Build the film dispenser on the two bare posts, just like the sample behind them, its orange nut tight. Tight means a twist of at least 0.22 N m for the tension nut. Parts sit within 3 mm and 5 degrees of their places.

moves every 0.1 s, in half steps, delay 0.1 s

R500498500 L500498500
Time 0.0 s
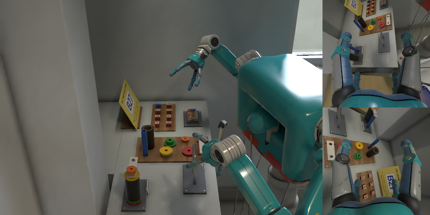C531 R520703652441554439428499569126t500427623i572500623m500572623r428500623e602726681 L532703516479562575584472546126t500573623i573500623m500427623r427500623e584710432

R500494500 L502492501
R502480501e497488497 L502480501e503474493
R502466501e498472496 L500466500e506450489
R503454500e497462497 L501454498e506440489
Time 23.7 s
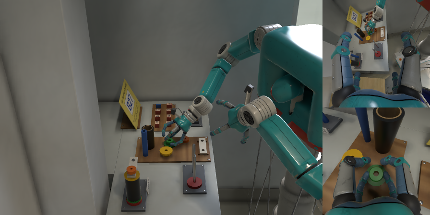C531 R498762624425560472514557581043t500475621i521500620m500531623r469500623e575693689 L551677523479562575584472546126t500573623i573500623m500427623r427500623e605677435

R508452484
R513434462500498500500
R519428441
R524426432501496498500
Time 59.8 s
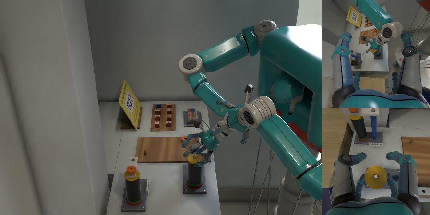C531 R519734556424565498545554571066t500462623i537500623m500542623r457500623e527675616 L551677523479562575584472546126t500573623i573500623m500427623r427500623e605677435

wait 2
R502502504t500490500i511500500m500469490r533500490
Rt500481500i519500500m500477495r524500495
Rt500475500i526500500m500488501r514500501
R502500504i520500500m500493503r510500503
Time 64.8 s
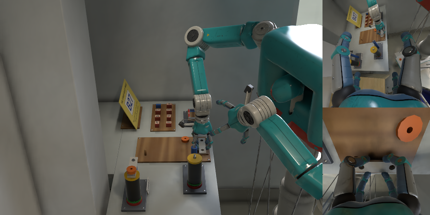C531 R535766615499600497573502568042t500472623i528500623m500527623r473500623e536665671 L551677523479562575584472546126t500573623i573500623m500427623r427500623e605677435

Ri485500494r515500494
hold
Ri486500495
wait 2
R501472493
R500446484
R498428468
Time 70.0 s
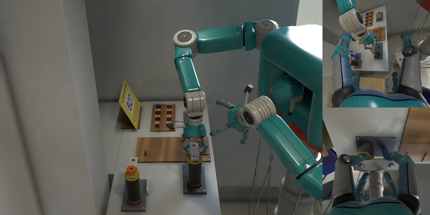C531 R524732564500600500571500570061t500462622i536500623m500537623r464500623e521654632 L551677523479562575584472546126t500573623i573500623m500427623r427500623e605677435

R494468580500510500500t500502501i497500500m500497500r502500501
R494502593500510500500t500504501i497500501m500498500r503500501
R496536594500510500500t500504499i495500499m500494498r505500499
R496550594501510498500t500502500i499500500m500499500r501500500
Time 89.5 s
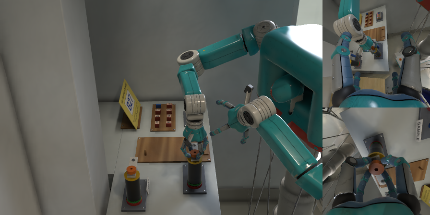C531 R523731555500600500451500587038t500475622i524500622m500527623r474500623e526675627 L551677523479562575584472546126t500573623i573500623m500427623r427500623e605677435

R502498501501392498500t500495501i506500501m500505500e490472497
R502498501500390497500
R502498504500390497500
R503498503500390497500t500499500
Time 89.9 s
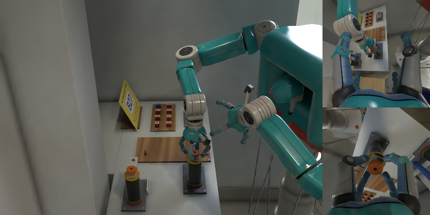C531 R523731555500600500403500524050t500469623i531500623m500532623r469500623e524670627 L551677523479562575584472546126t500573623i573500623m500427623r427500623e605677435

R502498501500390497500
R500498500501390498500
R502498501501392498500
R502496501500390497500e495480496
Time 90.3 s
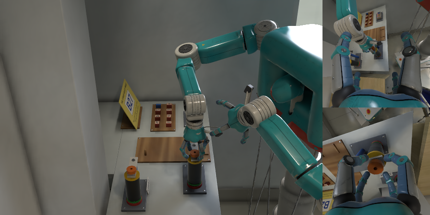C531 R523732555500600501417500444050t500468623i531500623m500532623r469500623e523666626 L551677523479562575584472546126t500573623i573500623m500427623r427500623e605677435

R502496501500392497500
R502498501498390499500
R502498501500390497500
R502498501500390497500
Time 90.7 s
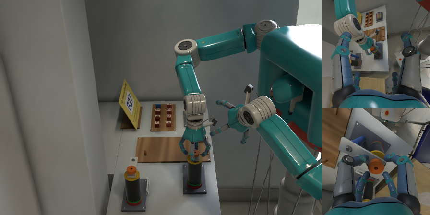C531 R523732555499600500485500401050t500468623i531500623m500532623r469500623e523663626 L551677523479562575584472546126t500573623i573500623m500427623r427500623e605677435

R503498500500388497500e497482495
R503496500500390497500
R500496500498390499500
R502498501498390499500
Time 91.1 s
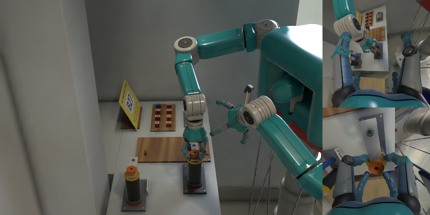C531 R523731555500600500563500422050t500468623i531500623m500532623r469500623e522659625 L551677523479562575584472546126t500573623i573500623m500427623r427500623e605677435

R502498501501390498500
R502496501501390498500
R503496500500390497500e498484493
R502498501500388497500
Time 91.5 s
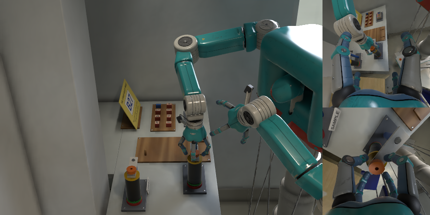C531 R523731555500600500600500495050t500468623i531500623m500532623r469500623e522658624 L551677523479562575584472546126t500573623i573500623m500427623r427500623e605677435

R502498501498390499500
R502498501498390499500
R502496501500390497500
R500496500500416497500t500508500i492500500m500493500r508500500
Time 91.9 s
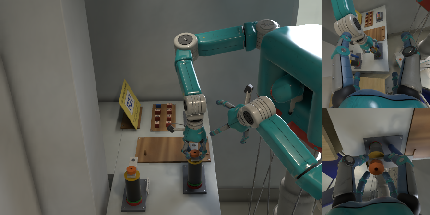C531 R523732555500600500571500571050t500468623i531500623m500532623r469500623e521655624 L551677523479562575584472546126t500573623i573500623m500427623r427500623e605677435

R500498500500460500500t500512500i489500500m500489500r512500500
Rt500512500i489500500m500489500r512500500
Rt500505500i495500500m500490500r505500500
R502498501500502500500i499500500m500499500r503500499
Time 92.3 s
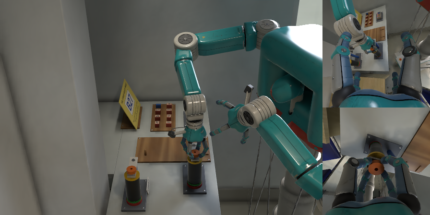C531 R523731555499600500548500588033t500478624i523500623m500524623r476500624e521654623 L551677523479562575584472546126t500573623i573500623m500427623r427500623e605677435

R502498501t500507496i492500496m500492496r511500495
Rt500512494i484500493m500485493r518500492
Rt500515492i480500490m500480490r522500489
hold
R504496501500526500500t500509496i488500495m500486494r516500493
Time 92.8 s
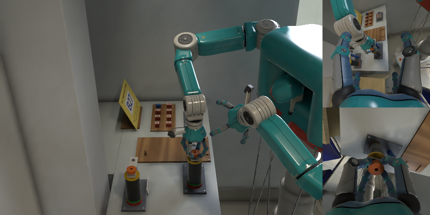C531 R523732555500600500549500587031t500479623i521500623m500523623r477500623e521654623 L551677523479562575584472546126t500573623i573500623m500427623r427500623e605677435

R504496501500570503500t500510496i486500494m500484493r518500492e500500500
R503496500500600503500t500512495i484500493m500482492r520500491
R503496500500608503500t500514494i482500491m500481491r521500490
R503496500500610503500t500512494i483500492m500482492r519500491
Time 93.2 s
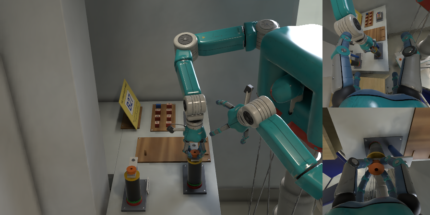C531 R523732555500600500582500557031t500479623i521500623m500523623r477500623e521655623 L551677523479562575584472546126t500573623i573500623m500427623r427500623e605677435

R503496500500610503500t500513494i481500491m500481491r521500490e501506506
R504496498500608503500t500509496i487500494m500486494r515500493
R503496497500610503500t500511495i485500493m500484493r517500492
R503496497500612503500t500512494i483500492m500483492r519500491
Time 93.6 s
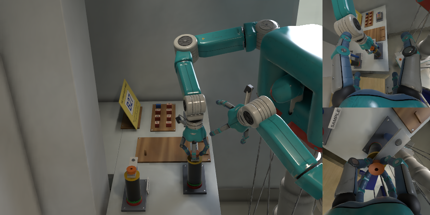C531 R523732556500600501598500479031t500479623i521500623m500523623r478500623e522657624 L551677523479562575584472546126t500573623i573500623m500427623r427500623e605677435

R501496498499610504500t500514493i481500490m500481491r520500490
R501496498499610504500i481500491r520500491e502508501
R500496497500610503500
R500496497500610503500
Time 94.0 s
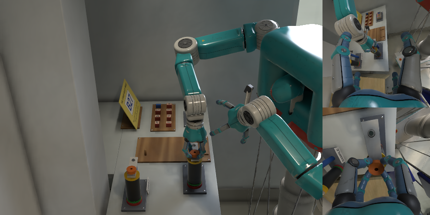C531 R523732556500600500549501413030t500479623i521500623m500523622r478500623e522660625 L551677523479562575584472546126t500573623i573500623m500427623r427500623e605677435

R500496497500610503500
R500496497500610503500e502510501
R500496497499610504500
R500494497499610504500
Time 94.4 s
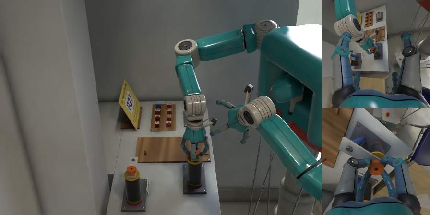C531 R524732556500600501469501405030t500479623i521500623m500522622r478500623e522663626 L551677523479562575584472546126t500573623i573500623m500427623r427500623e605677435

R498494499500610503500
R497496497500610503500
R498494499500610503500e503512503
R498494499499612504500
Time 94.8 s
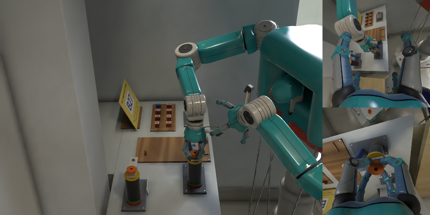C531 R524732555500600501409500459030t500479623i521500622m500522622r477500623e523667626 L551677523479562575584472546126t500573623i573500623m500427623r427500623e605677435

R498494499500612503500
R498494499500608503500t500513494i484500493m500484493r520500491
R498494499500610503500t500511495i486500494m499486494r518500492
R500494500500612503500t500513495i484500493m499484493r520500491e506516502
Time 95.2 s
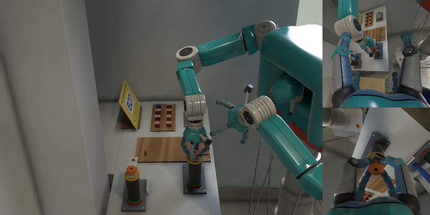C531 R523732555500600501408500540030t500479623i521500622m500523622r477500624e525671627 L551677523479562575584472546126t500573623i573500623m500427623r427500623e605677435

R500494500500610503500t500514493i482500491m499481491r522500489
R500494500500584503500t500510496i488500495m499487495r516500493
R500494500499540502500t500509496m499487495
Rm499486494
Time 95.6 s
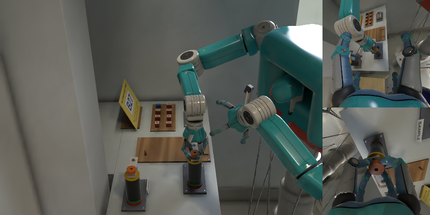C531 R523732555500600500462500592031t500480623i521500622m500523623r477500624e526675627 L551677523479562575584472546126t500573623i573500623m500427623r427500623e605677435

Rm499486494
Rt500511495i486500494m499484493r518500492
Rt500505498i493500497m500492497r510500496
Rt500499500i500500501m500499500r501500500
Rt500498500i502500500m500501500r499500500
R501494498500498500500t500498500i503500500m500503500r498500500
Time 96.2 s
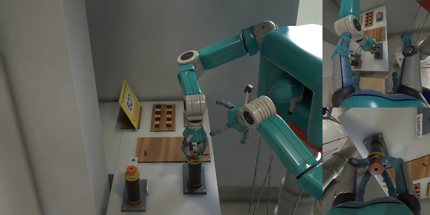C531 R523732555500600500466500594032t500479623i522500623m500524623r476500624e526675628 L551677523479562575584472546126t500573623i573500623m500427623r427500623e605677435

R503494500500474500500t500497499i504500499m500504499r497500499
R503496500501432498500t500492500i508500500m500508500r493500499
R503500503501402498500t500492500m500506500e491476498
R503500503501392498500i506500500m500503500
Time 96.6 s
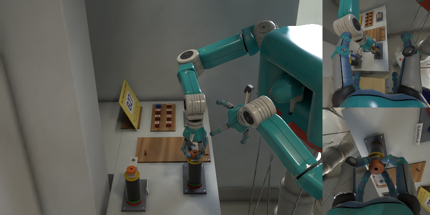C531 R523731555500600500444500583041t500474623i526500623m500529623r472500624e526674627 L551677523479562575584472546126t500573623i573500623m500427623r427500623e605677435

R502498501500392497500i503500500r499500500
R502498501500390497500
R502498501500390497500
R502498501500390497500
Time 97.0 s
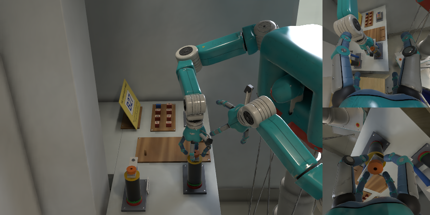C531 R523732555500600500401500515050t500469623i531500623m500532623r468500623e524669627 L551677523479562575584472546126t500573623i573500623m500427623r427500623e605677435

R502496501500390497500e494476498
R502498501500390497500
R502496501498390499500
R502498501498392499500
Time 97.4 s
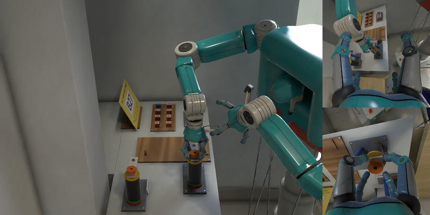C531 R523731555500600500423500437050t500469623i531500623m500532623r468500623e523665626 L551677523479562575584472546126t500573623i573500623m500427623r427500623e605677435

R502498501501390498500
R502496501501390498500
R503496500500390497500e497482495
R502498501500390497500
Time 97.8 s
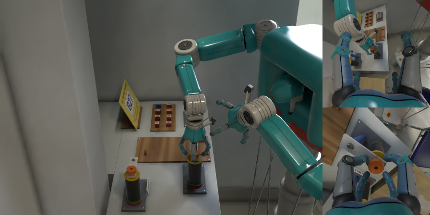C531 R523731555500600500494500400050t500469623i531500623m500532623r468500623e522662626 L551677523479562575584472546126t500573623i573500623m500427623r427500623e605677435

R500498500498392499500
R502498501500392497500
R502496501501390498500
R502496501500388497500
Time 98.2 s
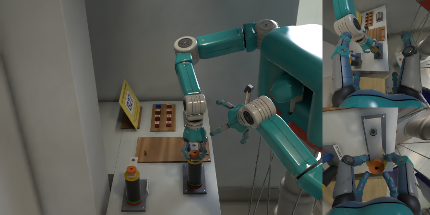C531 R523732555500600500570500428050t500469623i531500623m500532623r468500623e522659625 L551677523479562575584472546126t500573623i573500623m500427623r427500623e605677435

R503498500500390497500e498486496
R502498501498390499500
R502498501498388499500
R502498501500390497500
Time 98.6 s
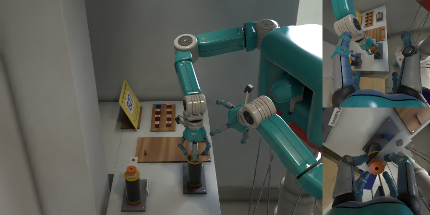C531 R523732555500600500600500504050t500469623i531500623m500532623r468500623e521656624 L551677523479562575584472546126t500573623i573500623m500427623r427500623e605677435

R502496501500392497500
R503496500500390497500e498486496
R502498501500414500500t500508500i492500500m500492500r509500500
R500498500500460500500t500512500i489500500m500489500r512500500
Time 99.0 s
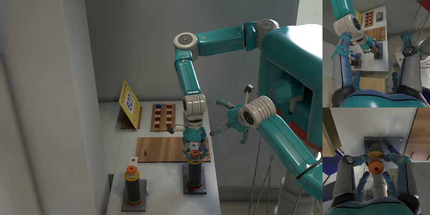C531 R523731555500600500564500577050t500469623i531500623m500532623r468500623e521654623 L551677523479562575584472546126t500573623i573500623m500427623r427500623e605677435

Rt500512500i489500500m500489500r512500500
Rt500502499i497500499m500497499r504500498
Rt500504498i493500497m500492497r509500496
Rt500508496i489500495m500487494r514500493
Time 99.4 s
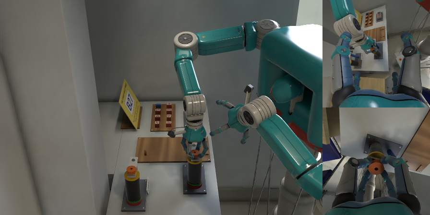C531 R523731555500600500550500587033t500478624i522500623m500524624r476500624e521654623 L551677523479562575584472546126t500573623i573500623m500427623r427500623e605677435

R502496501t500508496
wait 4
R502494501
hold
hold
R502494501499546502500
R503494500500594503500
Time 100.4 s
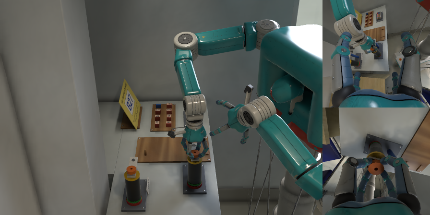C531 R523732555500600500550500587031t500478622i521500622m500522622r477500623e521654623 L551677523479562575584472546126t500573623i573500623m500427623r427500623e605677435

R503494500500608503500
R501494498500610503500e500502503
R501494498500610503500
R501492498500610503500t500508497i489499495r514499494
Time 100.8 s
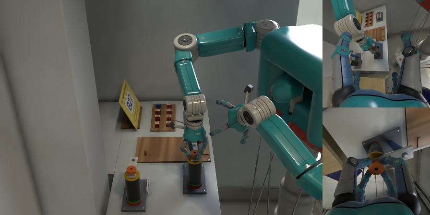C531 R523732555500600500596500529031t500478622i521500622m500522622r477500623e521656624 L551677523479562575584472546126t500573623i573500623m500427623r427500623e605677435

R501494498500610503500t500509496i487499494m499486494r516499493
R501494498500612503500t500511495i485499493m499484492r517499492
R501492498499612504500i484499492m499483492r518499492
R501492498499608504500i484499492r518499492e502508501
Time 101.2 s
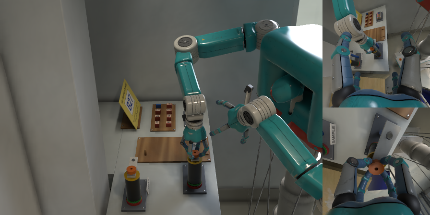C531 R523732556500600501585500448030t500479622i521500622m500522622r478500623e522658625 L551677523479562575584472546126t500573623i573500623m500427623r427500623e605677435

R500492497500608503500r518499492e501506498
R500492497500610503500i484499493r518499492e501508498
R500492497500612503500e502510501
R500492497500610503500e502510504
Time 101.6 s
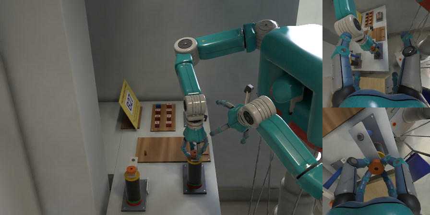C531 R523732556500600501519501402030t500478622i521500622m500522622r478500623e522661625 L551677523479562575584472546126t500573623i573500623m500427623r427500623e605677435

R500492497500610503500e502508504
R500492497499612504500i484499493r518499492
R500492497499610504500i484499493r518499492
R498492499500610503500i484499493r518499492
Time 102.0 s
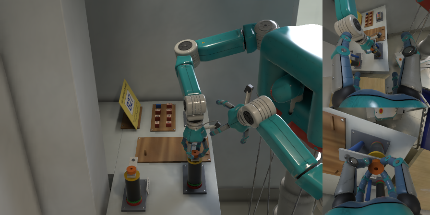C531 R523732555500600500440500420030t500478622i521500622m500522622r478500623e523663626 L551677523479562575584472546126t500573623i573500623m500427623r427500623e605677435

R498492499500610503500i485499493r518499491
R498492499500610503500i485499493m499484493r518499491
R500492497500610503500i485498493r518498491e503512503
R500492497500610503500i485498493r518498491e503510503
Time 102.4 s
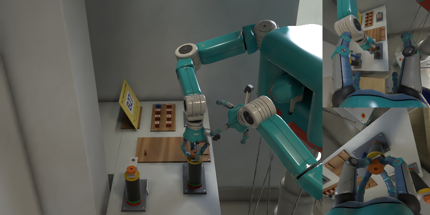C531 R523732555500600500400500490030t500478622i521500622m500522622r478500623e524668627 L551677523479562575584472546126t500573623i573500623m500427623r427500623e605677435

R500492497500610503500i485498493r518498491e504514501
R500492497499612504500i485498493m499484493r519498491
R501492498499610504500i485498493r519498491
R500492497499602502500i485498493r519498491
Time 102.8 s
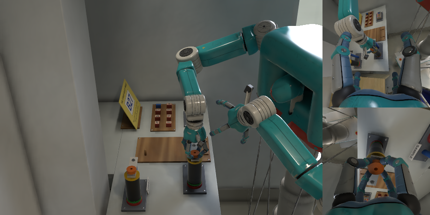C531 R523732555500600500426500567030t500479622i521500622m500522622r478500623e525672627 L551677523479562575584472546126t500573623i573500623m500427623r427500623e605677435

R500492497500562500500t500511495i485498493m499484492r519498491
R501492498499524502500i485498493m499483492r519498491
Ri485498493m499483492r519498491
Ri485498493m499483492r519498491
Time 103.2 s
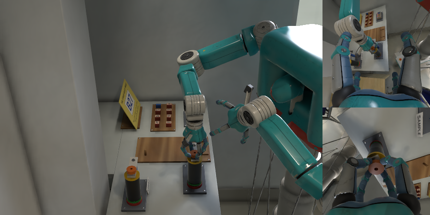C531 R523732556500600500467500595030t500479622i521500622m500522622r478500623e526675628 L551677523479562575584472546126t500573623i573500623m500427623r427500623e605677435

R502498501500500500500i485498493m499483492r519498491
Ri485498493m499483492r519498491
Ri485498493m499483492r519498491
Ri485498493m499483492r519498491
R503496500t500509496i487498495m499486494r516498493
R501494498t500504499i494499498m500494498r507499498
R501490498500498500500t500499500i501500500m500501500r499500500
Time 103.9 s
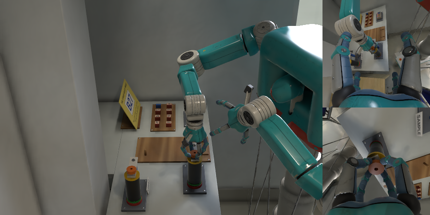C531 R523732556500600500468500595030t500479622i521500622m500522622r478500623e526675628 L551677523479562575584472546126t500573623i573500623m500427623r427500623e605677435

R501490498500496500500t500498500i502500500m500502500r498500500
R501492498500494500500t500497500i503500500m500502500r497500500
R501494498500464500500t500496500i504500500m500503500r497500500
R502498501500424500500t500493500i507500500m500507500r493500499
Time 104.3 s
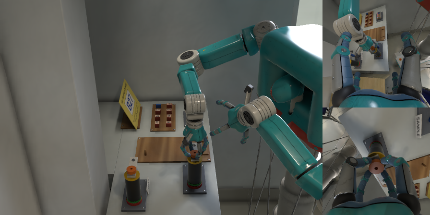C531 R523731555500600500462500593036t500476623i524500622m500526623r474500624e526675627 L551677523479562575584472546126t500573623i573500623m500427623r427500623e605677435

R502498501501400498500i507500501m500507500
R502498501500396497500t500496501m500504500r496500500
R502498501500394497500t500498500e493476499
R503498503501392498500
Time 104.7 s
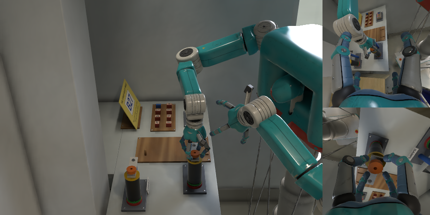C531 R523731555500600500410500543049t500470623i530500623m500532623r469500623e525671627 L551677523479562575584472546126t500573623i573500623m500427623r427500623e605677435

R502496501501392498500t500499500i501500500
R502498501500394497500
R502498501500394497500
R502498501500394497500
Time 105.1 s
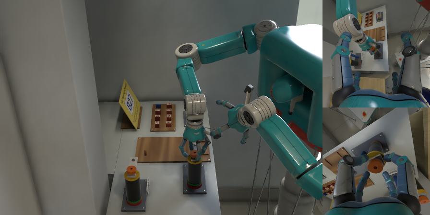C531 R523731555500600500407500463050t500468623i531500623m500532623r468500623e523667626 L551677523479562575584472546126t500573623i573500623m500427623r427500623e605677435

R500496500500394497500e495482496
R502496501500392497500
R502498501498394499500
R502498501498394499500
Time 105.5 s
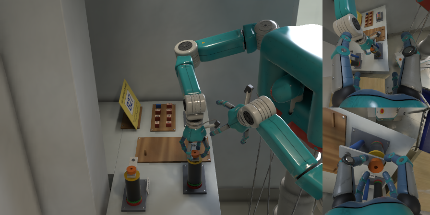C531 R523731555500600500463500407050t500468623i531500623m500532623r468500623e523663626 L551677523479562575584472546126t500573623i573500623m500427623r427500623e605677435

R502498501501394498500e497482495
R503498500501394498500
R501496498500392497500
R502498501500392497500
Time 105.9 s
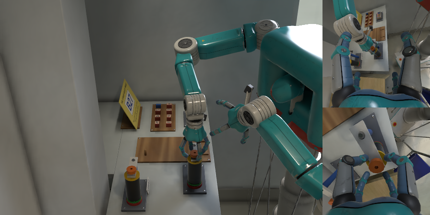C531 R523731555500600500541501409050t500468623i531500623m500532623r468500623e522660625 L551677523479562575584472546126t500573623i573500623m500427623r427500623e605677435

R502496501500392497500
R502496501500394497500
R502498501498394499500e497482497
R502498501498392499500
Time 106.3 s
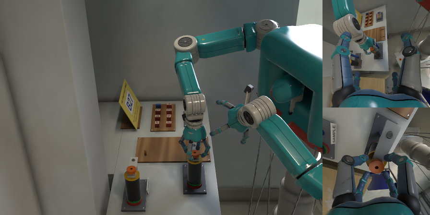C531 R523731555500600500594500467050t500468623i531500623m500532623r468500623e522658625 L551677523479562575584472546126t500573623i573500623m500427623r427500623e605677435

R502496501501394498500
R502496501501394498500
R502498501500394497500
R502498501500392497500
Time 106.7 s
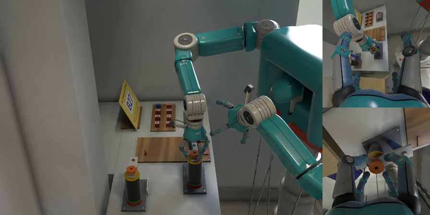C531 R523731555500600501589500546050t500468623i531500623m500532623r468500623e521655624 L551677523479562575584472546126t500573623i573500623m500427623r427500623e605677435

R500498500498394499500
R503496500498398499500t500502500i497500500m500498500r503500500
R502496501500430497500t500511500i489500500m500489500r512500500e499490494
R502498501501472498500t500512500i488500500m500488500r513500500
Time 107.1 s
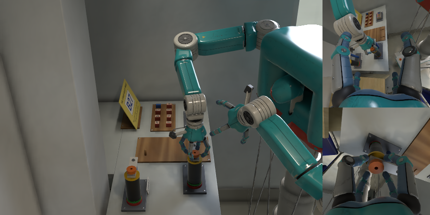C531 R523731555500600500533500594048t500470623i530500623m500531623r470500623e521654623 L551677523479562575584472546126t500573623i573500623m500427623r427500623e605677435

Rt500512500i487500500m500488500r513500500
Rt500503498i494500497m500495498r507500497
Rt500509494i485500492m500485492r517500491
Rt500516490i476500485m500476485r526500484
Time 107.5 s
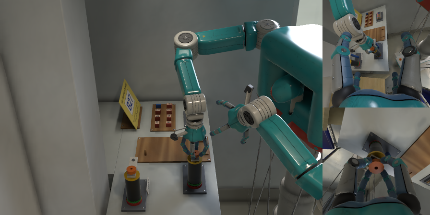C531 R523731555500600501527499596032t500477623i522500624m500523624r477500624e521653623 L551677523479562575584472546126t500573623i573500623m500427623r427500623e605677435

R500496500499502502500t500516492i477500487m500478488r525500486
Ri478500488r524500487
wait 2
R500494500500500500500t500516492i477500487m500477488r525500486
R500494500500516500500t500519489i473500483m500473484r530500481
